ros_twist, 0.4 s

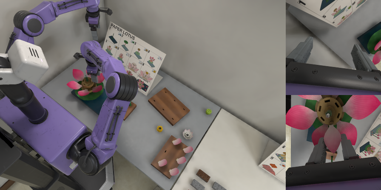R 403 84 200, -1 2 -100, 88 48 0, 37. L 620 276 258, 0 0 -100, -80 -59 0, 94. Base. Camera -4 -458 1085, 46 26 -85, 59 -80 7

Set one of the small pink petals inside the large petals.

right_twist: {linear: {x: 0.001, y: 0.001, z: -0.029}, angular: {x: 0.00, y: 0.00, z: 0.02}}
right_gripper: {position: 0.037}
left_twist: {linear: {x: 0.000, y: 0.000, z: 0.000}, angular: {x: 0.00, y: 0.00, z: 0.00}}
left_gripper: {position: 0.094}
cmd_vel: {linear: {x: 0.000, y: 0.000}, angular: {z: 0.000}}
